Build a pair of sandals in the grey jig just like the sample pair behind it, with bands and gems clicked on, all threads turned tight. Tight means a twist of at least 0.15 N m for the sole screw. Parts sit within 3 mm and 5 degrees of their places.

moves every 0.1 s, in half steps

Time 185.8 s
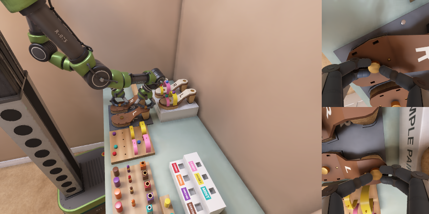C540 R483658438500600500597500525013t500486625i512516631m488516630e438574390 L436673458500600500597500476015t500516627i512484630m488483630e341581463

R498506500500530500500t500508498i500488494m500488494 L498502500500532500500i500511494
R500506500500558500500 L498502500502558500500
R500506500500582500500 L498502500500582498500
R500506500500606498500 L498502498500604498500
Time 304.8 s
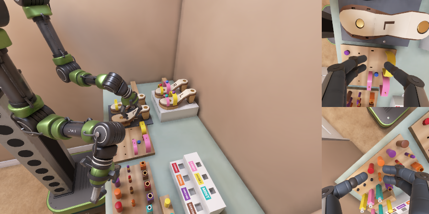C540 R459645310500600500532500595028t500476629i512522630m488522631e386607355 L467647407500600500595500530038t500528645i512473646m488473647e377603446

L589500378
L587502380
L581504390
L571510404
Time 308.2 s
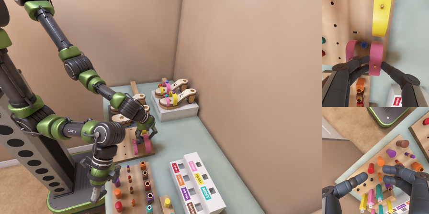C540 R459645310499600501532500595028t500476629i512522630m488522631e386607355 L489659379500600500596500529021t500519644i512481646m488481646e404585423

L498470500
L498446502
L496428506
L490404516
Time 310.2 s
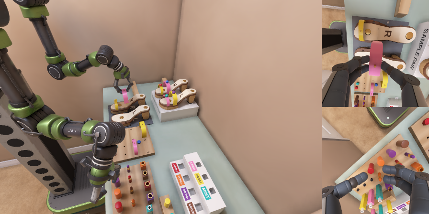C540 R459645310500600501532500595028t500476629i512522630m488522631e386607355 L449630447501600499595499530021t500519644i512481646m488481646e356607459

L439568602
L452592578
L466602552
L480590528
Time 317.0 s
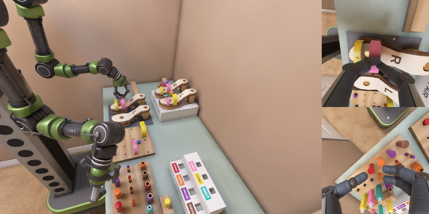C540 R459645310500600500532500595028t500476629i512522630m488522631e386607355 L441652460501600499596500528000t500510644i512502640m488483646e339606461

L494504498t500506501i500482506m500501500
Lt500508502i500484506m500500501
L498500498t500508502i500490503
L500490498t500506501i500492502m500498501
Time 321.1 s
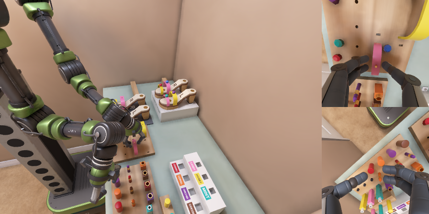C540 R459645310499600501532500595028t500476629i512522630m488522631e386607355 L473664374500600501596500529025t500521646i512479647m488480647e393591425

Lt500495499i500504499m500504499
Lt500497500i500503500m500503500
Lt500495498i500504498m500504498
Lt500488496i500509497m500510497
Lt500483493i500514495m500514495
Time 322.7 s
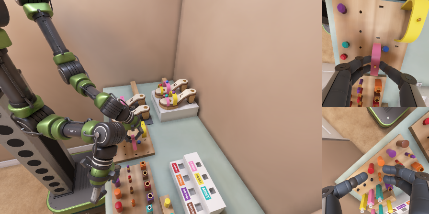C540 R459645310499600501532500595028t500476629i512522630m488522631e386607355 L471656377500600501596500529013t500515645i512485646m488485646e390595429

L427472610500502500500
L419484622
L417494626
L417498626
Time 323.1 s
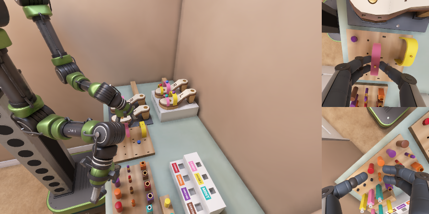C540 R459645310499600501532500595028t500476629i512522630m488522631e386607355 L459652395500600500596500529013t500515645i512485646m488485646e375603444

L417502626
L419504624
L423508616
L431510604
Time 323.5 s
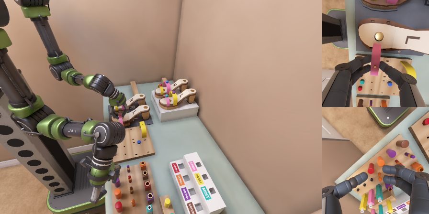C540 R459645310499600501532500595028t500476629i512522630m488522631e386607355 L446652415500600500596500529013t500515645i512485646m488485646e358607457

L448516576
L466518550
L482516524
L492510510
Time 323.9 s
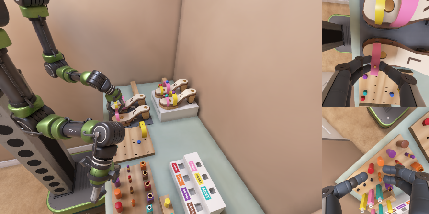C540 R459645310500600500532500595028t500476629i512522630m488522631e386607355 L440654425500600500596500529013t500515645i512485646m488485646e349607463

hold
hold
L502512502498500506500
L504522502498502508500
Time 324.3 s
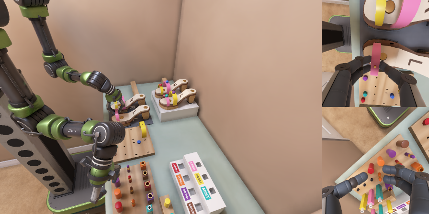C540 R459645310500600500532500595028t500476629i512522630m488522631e386607355 L439655426499600500596501529013t500515645i512485646m488485646e348607463

L504528502498502508500
L502528502
L500524500
L498520500
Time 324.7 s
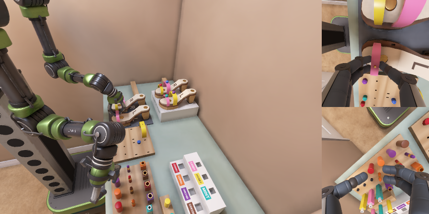C540 R459645310500600500532500595028t500476629i512522630m488522631e386607355 L440659426496600500596504528012t500514645i512485646m488485646e350607462

hold
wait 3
Lt500488495i500511496m500511496
Lt500496499i500504499m500504499
Lt500501500i500499500m500499500
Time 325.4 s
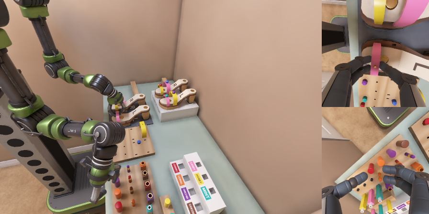C540 R459645310500600500532500595028t500476629i512522630m488522631e386607355 L440660426496600500596504528015t500516645i512484647m488484647e350607462

Lt500502500i500498500m500498500
Lt500503500i500497500m500497500
Lt500504500i500496500m500496500
hold
Lt500503500
hold
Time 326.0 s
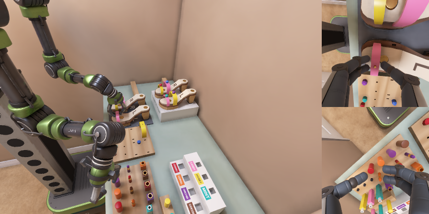C540 R459645310500600500532500595028t500476629i512522630m488522631e386607355 L440660426496600500596504528024t500521645i512480647m488480647e350607463

hold
Lt500501500
L498494500
L498486500500500498500
L498480500500500494500
L496480500500500492500
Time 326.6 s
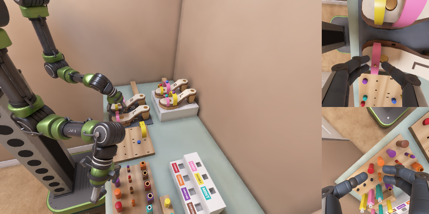C540 R459645310500600500532500595028t500476629i512522630m488522631e386607355 L440659426497600500596503528026t500522645i512479647m488479647e349607463

hold
hold
hold
Lt500496500i500504500m500505500
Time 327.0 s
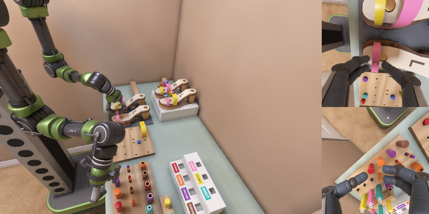C540 R459645310500600500532500595028t500476629i512522630m488522631e386607355 L439657426500600500596500528026t500522645i512479647m488479647e348607464

Lt500495500i500505500m500506500
Li500505500m500506500
Lt500495500i500505500m500506500
Lt500495500i500505500m500506500
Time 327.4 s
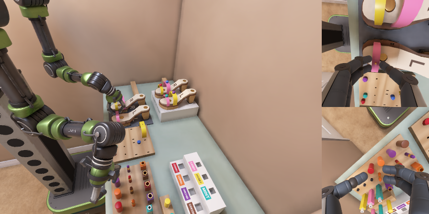C540 R459645310500600500532500595028t500476629i512522630m488522631e386607355 L439657426500600500596501528014t500517645i512485647m488486647e348607464

Lt500495500i500505500
Lt500497499i500503499m500504499
Lt500487494i500510496m500511495
Lt500496499i500503499m500503499
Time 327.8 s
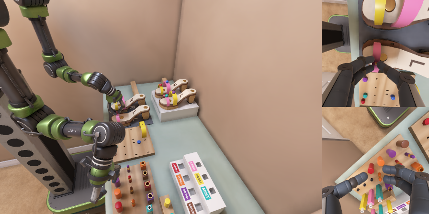C540 R459645310500600500532500595028t500476629i512522630m488522631e386607355 L439657426500600500596501528002t500510644i512491645m488491646e348607464

L500506500t500492497i500507498m500509497
L500514500i500504499m500508497
L500520500t500498499i500501499m500506497
L498524500m500507497
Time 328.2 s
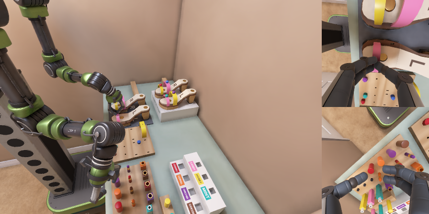C540 R459645310500600500532500595028t500476629i512522630m488522631e386607355 L440657426500600499596500528000t500506642i512495644m488491647e348607463

L498528500t500499500
L498528500t500501501i500499501m500506499
Lt500502501i500498501m500505499
hold
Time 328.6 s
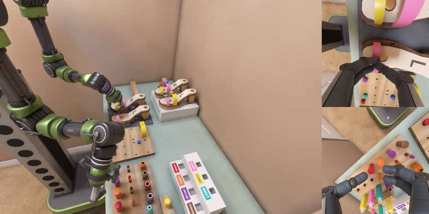C540 R459645310500600500532500595028t500476629i512522630m488522631e385607355 L439658425500600499596500527000t500507642i512495644m488490645e348606464

hold
L498510500
L500492500
L508468496
L522450488t500500501i500499501m500503500
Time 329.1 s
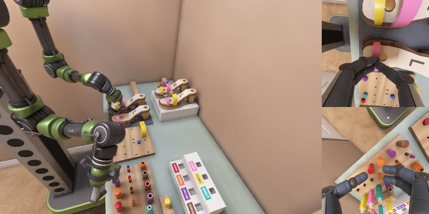C540 R459645310499600500532500595028t500476629i512522630m488522631e386607355 L440655425500600499596501528000t500508643i512493645m488493646e348607463

L554444472t500501500i500499500m500499500
L584454456t500507501i500493501m500491501
L610470441502498500500t500517502i500484501m500483501
L624484435t500517502i500482502m500483501
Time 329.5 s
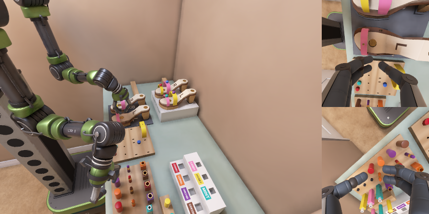C540 R459645310500600500532500595028t500476629i512522630m488522631e386607355 L453648418499600500596501528019t500519645i512483646m488482647e360607457

L628494431t500512501i500487501
L628500431t500506500
L618506437t500503500i500497500m500497500
L602510445
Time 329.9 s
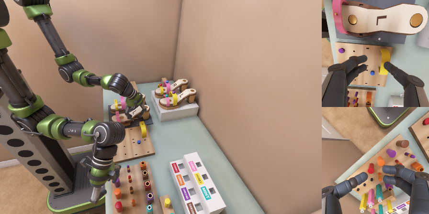C540 R459645310500600500532500595028t500476629i512522630m488522631e386607355 L473648408499600501596501528037t500528645i512474647m488474647e380602445

L572516462498498498500
L542520476
L518518490
hold
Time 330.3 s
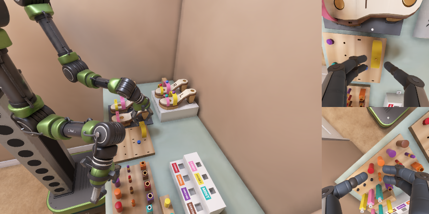C540 R459645310499600500532500595028t500476629i512522630m488522631e386607355 L481651403499600500596501529038t500528645i512473647m488473647e389598440

hold
hold
hold
L498512500
L498524500
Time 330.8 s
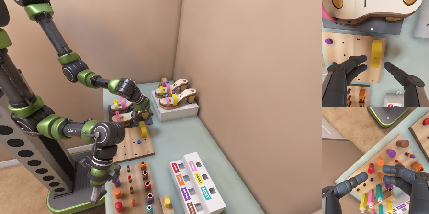C540 R459645310499600500532500595028t500476629i512522630m488522631e386607355 L481652403500600500596500529038t500528645i512473647m488473647e389598440

L498536500
L500542500500500498500
L500536500
L498530500
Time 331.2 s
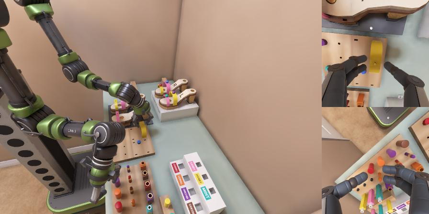C540 R459645310499600500532500595028t500476629i512522630m488522631e386607355 L481658403500600500596500529038t500528645i512473647m488473647e389598440

L498518500
hold
hold
Lt500496500i500504500m500505500
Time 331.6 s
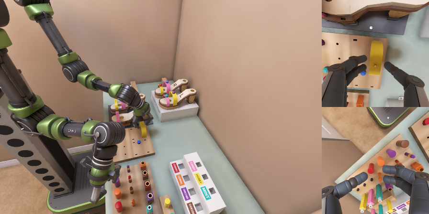C540 R459645310499600500532500595028t500476629i512522630m488522631e386607355 L481659403500600500596500529038t500528645i512473647m488473647e389598440

Lt500489500i500512500m500513500
Lt500488500i500512500m500513500
Lt500499500i500502500m500502499
Lt500494497i500504498m500505497
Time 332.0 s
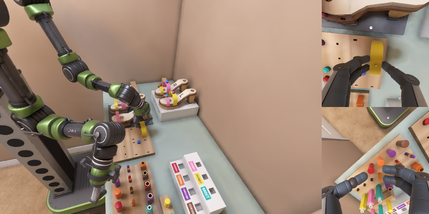C540 R459645310500600500532500595028t500476629i512522630m488522631e386607355 L481659403500600500596500529024t500522646i512480647m488481647e389598440

Lt500487494i500509496m500510495
Lt500483493i500512495m500513495
Lt500485494
Li500512496m500513496
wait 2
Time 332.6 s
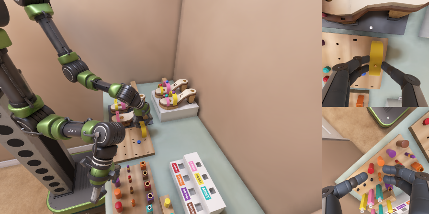C540 R459645310499600500532500595028t500476629i512522630m488522631e386607355 L481659403500600500596500529021t500519644i512481646m488481646e389598440

L498486500
L496472502
L490452502
L478444506
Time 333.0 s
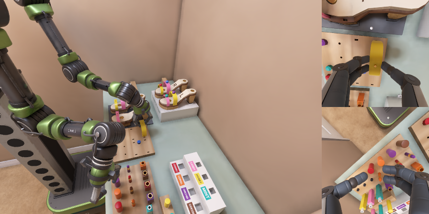C540 R459645310499600500532500595028t500476629i512522630m488522631e386607355 L481656403501600500596500529021t500519644i512481646m488482646e389599441

L446444514
L414456526
L386472537
L374486549500502500500
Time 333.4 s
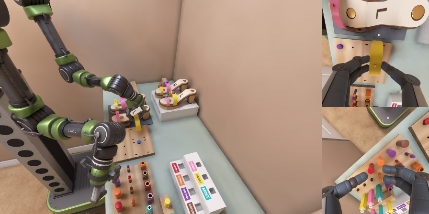C540 R459645310499600501532500595028t500476629i512522630m488522631e386607355 L470648406501600500596499529021t500519644i512481646m488482646e379603445

L378496565
L394500581
L426504594
L457508598
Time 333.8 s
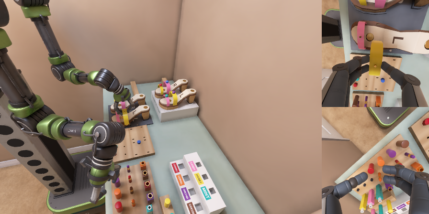C540 R459645310500600501532500595028t500476629i512522630m488522631e386607355 L453647418501600499596499528021t500519644i512481646m488481646e362607456

L480516578
L492522552502500502500
L496520526
L498512510
